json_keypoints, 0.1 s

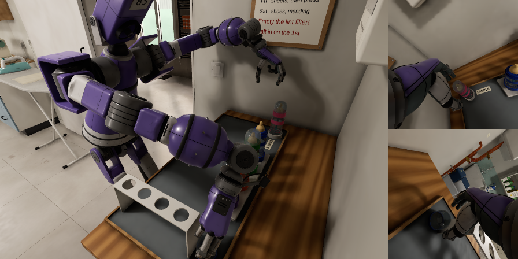R 588 -261 967, -33 -9 -94, 26 -97 0, 71, tips 15 4 124, 24 90 125, 6 90 126, -10 40 66. L 527 374 1175, 0 0 -100, -98 -18 0, 66, tips 15 -7 124, 24 -87 125, 6 -87 126, -10 -41 66. Base. Camera 733 -527 1477, -47 71 -53, 84 54 -2
{"right": {"points": [628.1, -250.5, 1079.9, 576.5, -217.1, 967.3, 600.1, -304.7, 967.0], "thumb": [15.3, 4.2, 124.4], "index": [23.7, 89.9, 125.5], "middle": [6.1, 90.1, 125.7], "ring": [-10.5, 40.5, 65.8]}, "left": {"points": [526.3, 374.2, 1294.9, 484.7, 366.4, 1174.8, 568.9, 381.4, 1175.1], "thumb": [14.8, -6.5, 124.1], "index": [23.9, -87.0, 125.3], "middle": [6.2, -87.1, 125.5], "ring": [-9.8, -40.7, 65.8]}, "base": [0.0, 0.0, 0.000]}

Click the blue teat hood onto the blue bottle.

{"right": {"points": [628.1, -250.5, 1064.9, 576.5, -216.8, 952.3, 600.2, -305.0, 952.0], "thumb": [15.3, 3.9, 124.4], "index": [23.7, 90.3, 125.5], "middle": [6.0, 90.3, 125.7], "ring": [-10.4, 40.5, 65.6]}, "left": {"points": [526.5, 373.9, 1294.6, 484.9, 366.1, 1174.5, 568.9, 381.1, 1174.8], "thumb": [14.8, -6.8, 124.2], "index": [23.9, -87.2, 125.3], "ring": [-9.8, -40.7, 65.9]}, "base": [-0.1, 0.1, 0.000]}
